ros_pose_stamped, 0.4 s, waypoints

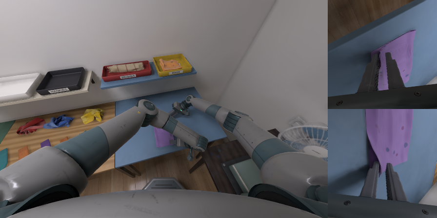R 656 -31 25, -8 68 -73, 4 73 68, 16. L 435 -64 29, 34 51 -79, -15 86 49, 16. Base. Head 0 52. Camera 132 -3 807, 62 0 -79, 0 -100 0
right_pose: {position: {x: 0.6561, y: -0.0314, z: 0.0247}, orientation: {x: -0.006, y: -0.930, z: -0.365, w: 0.044}}
right_gripper: {position: 0.0161}
left_pose: {position: {x: 0.4352, y: -0.0637, z: 0.0294}, orientation: {x: -0.028, y: 0.946, z: 0.264, w: 0.186}}
left_gripper: {position: 0.0156}
base: {forward: 0.0000, left: 0.0000, turn_left: 0.000}
head: {pan: -0.001, tilt: 0.902}

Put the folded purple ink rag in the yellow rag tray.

right_pose: {position: {x: 0.6570, y: -0.0306, z: 0.0334}, orientation: {x: -0.006, y: -0.932, z: -0.361, w: 0.043}}
right_gripper: {position: 0.0159}
left_pose: {position: {x: 0.4327, y: -0.0624, z: 0.0372}, orientation: {x: -0.028, y: 0.947, z: 0.259, w: 0.186}}
left_gripper: {position: 0.0159}
base: {forward: 0.0001, left: 0.0004, turn_left: -0.001}
head: {pan: -0.001, tilt: 0.901}
